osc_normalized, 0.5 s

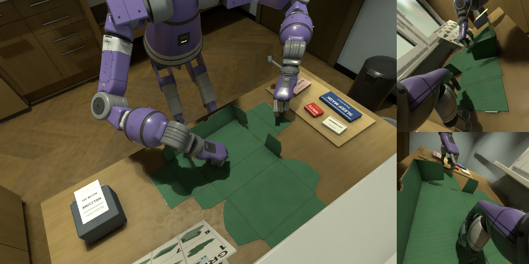R 506 -92 11, -5 2 -100, 39 92 0, 0, tips 18 43 106, 19 52 107, 6 45 63, -10 43 56. L 425 220 29, 20 -1 -98, -65 74 -14, 33, tips 15 -14 110, 15 -80 111, 6 -43 74, -10 -41 66. Base. Camera 882 -250 722, -58 17 -79, 40 91 -9

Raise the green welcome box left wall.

[0.042, 0.041, 0.004, -0.002, 0.000, -0.067, 1.00, 0.000, 0.000, 0.000, 0.000, 0.000, 0.000, 0.000, 0.000, 0.000, 0.000, 0.000, 0.000, 0.122, 0.058, -0.005, 0.001, 0.002, -0.077, 0.31, 0.000, 0.000, 0.000, 0.000, 0.000, 0.000, 0.000, 0.000, 0.000, 0.000, 0.000, 0.000, -0.059, -0.178, 0.066]
